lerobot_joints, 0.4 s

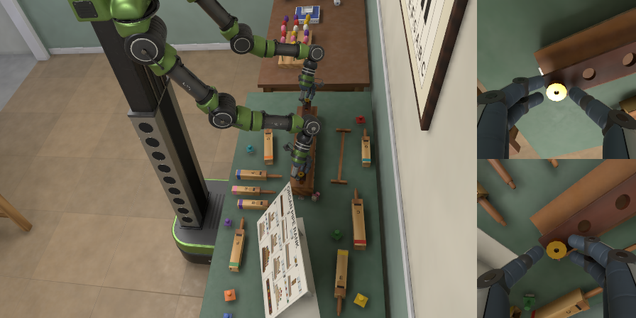R joints -11 22 51 -29 -101 -48, 532 -182 130, -1 0 -100, 50 87 0, 31, tips 0 -25 146, 12 23 147, -12 23 147. L joints 13 22 51 29 -101 48, 531 274 129, -1 1 -100, -46 -89 0, 31, tips 0 25 146, 12 -23 147, -12 -23 146. Torso joints 838. Base. Camera 634 -1222 1481, -21 62 -76, 98 16 -14
{"right_j1.pos": -11.4, "right_j2.pos": 22.3, "right_j3.pos": 51.5, "right_j4.pos": -29.2, "right_j5.pos": -101.1, "right_j6.pos": -47.7, "right_grip.pos": 24, "right_thumb_x.pos": 0.0, "right_thumb_y.pos": -24.9, "right_thumb_z.pos": 145.5, "right_index_x.pos": 11.5, "right_index_y.pos": 22.8, "right_index_z.pos": 146.5, "right_middle_x.pos": -11.5, "right_middle_y.pos": 23.3, "right_middle_z.pos": 146.9, "left_j1.pos": 13.2, "left_j2.pos": 22.4, "left_j3.pos": 51.2, "left_j4.pos": 29.3, "left_j5.pos": -100.7, "left_j6.pos": 48.3, "left_grip.pos": 24, "left_thumb_x.pos": 0.0, "left_thumb_y.pos": 24.6, "left_thumb_z.pos": 145.8, "left_index_x.pos": 11.5, "left_index_y.pos": -23.1, "left_index_z.pos": 146.8, "left_middle_x.pos": -11.5, "left_middle_y.pos": -23.2, "left_middle_z.pos": 146.1, "t1.pos": 837.8, "forward.pos": 0.0, "left.pos": 0.0, "turn_left.pos": 0.0}

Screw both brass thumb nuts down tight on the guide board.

{"right_j1.pos": -13.7, "right_j2.pos": 9.4, "right_j3.pos": 69.6, "right_j4.pos": -41.3, "right_j5.pos": -72.1, "right_j6.pos": -94.2, "right_grip.pos": 24, "right_thumb_x.pos": 0.0, "right_thumb_y.pos": -25.0, "right_thumb_z.pos": 145.5, "right_index_x.pos": 11.5, "right_index_y.pos": 23.1, "right_index_z.pos": 146.6, "right_middle_x.pos": -11.5, "right_middle_y.pos": 23.1, "right_middle_z.pos": 147.0, "left_j1.pos": 15.3, "left_j2.pos": 9.7, "left_j3.pos": 69.3, "left_j4.pos": 40.7, "left_j5.pos": -71.6, "left_j6.pos": 95.0, "left_grip.pos": 24, "left_thumb_x.pos": 0.0, "left_thumb_y.pos": 24.5, "left_thumb_z.pos": 145.9, "left_index_x.pos": 11.5, "left_index_y.pos": -23.0, "left_index_z.pos": 146.9, "left_middle_x.pos": -11.5, "left_middle_y.pos": -23.3, "left_middle_z.pos": 146.0, "t1.pos": 837.8, "forward.pos": 0.2, "left.pos": 0.1, "turn_left.pos": 0.0}
